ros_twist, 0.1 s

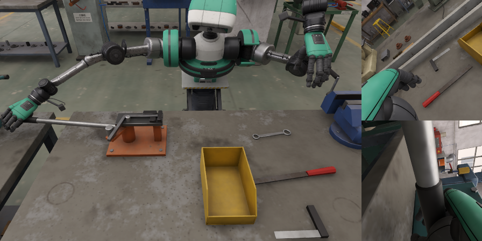R 507 -879 50, 16 -69 -70, 96 -6 28, 21, tips 15 29 124, 21 65 125, 4 65 125, -12 65 122, -27 68 109. L 567 264 326, 1 0 -100, -100 0 -1, 96, tips 15 12 123, 21 -106 124, 4 -106 125, -13 -107 122, -28 -104 102. Camera 1270 -167 707, -77 1 -64, 1 100 0

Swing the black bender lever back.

right_twist: {linear: {x: 0.000, y: 0.000, z: 0.000}, angular: {x: 0.00, y: 0.00, z: 0.00}}
right_gripper: {position: 0.006}
right_thumb: {thumb_x: 0.000, thumb_y: 0.000, thumb_z: 0.000}
right_index: {index_x: 0.000, index_y: 0.000, index_z: 0.000}
right_middle: {middle_x: 0.000, middle_y: 0.000, middle_z: 0.000}
right_ring: {ring_x: 0.000, ring_y: 0.000, ring_z: 0.000}
right_little: {little_x: 0.000, little_y: 0.000, little_z: 0.000}
left_twist: {linear: {x: 0.000, y: 0.000, z: 0.000}, angular: {x: 0.00, y: 0.00, z: 0.00}}
left_gripper: {position: 0.096}
left_thumb: {thumb_x: 0.000, thumb_y: 0.000, thumb_z: 0.000}
left_index: {index_x: 0.000, index_y: 0.000, index_z: 0.000}
left_middle: {middle_x: 0.000, middle_y: 0.000, middle_z: 0.000}
left_ring: {ring_x: 0.000, ring_y: 0.000, ring_z: 0.000}
left_little: {little_x: 0.000, little_y: 0.000, little_z: 0.000}
